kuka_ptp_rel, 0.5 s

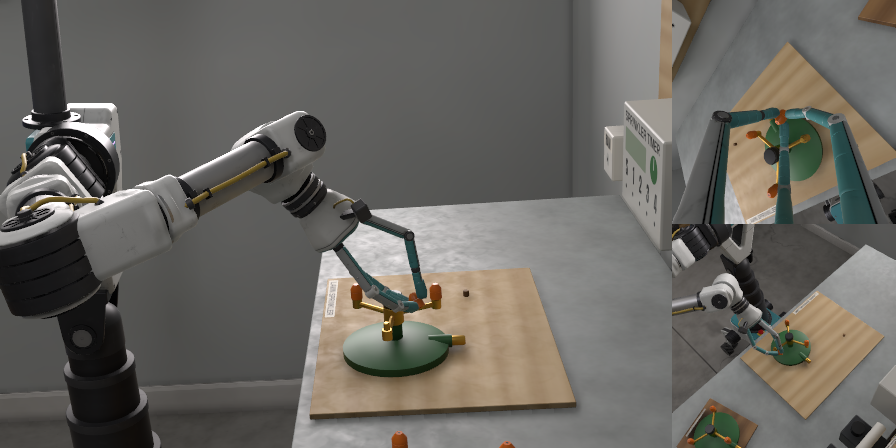R joints 125 80 -109 128 -107 68 40, 533 -285 130, 62 5 -78, -76 -19 -62, 12, tips 0 -14 198, 8 4 199, -12 7 199. Torso joints 302. Base. Camera 451 -1544 718, -1 94 -35, 100 -2 -8

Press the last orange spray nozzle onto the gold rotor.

PTP_REL {A1 -3.54, A2 7.36, A3 2.50, A4 1.07, A5 8.11, A6 -4.13, A7 33.62}
GRIP(0.3)
SET_thumb({thumb_x 0.0, thumb_y 3.3, thumb_z -1.2})
SET_index({index_x -4.2, index_y -2.0, index_z -1.9})
SET_middle({middle_x 4.1, middle_y -2.0, middle_z -2.1})
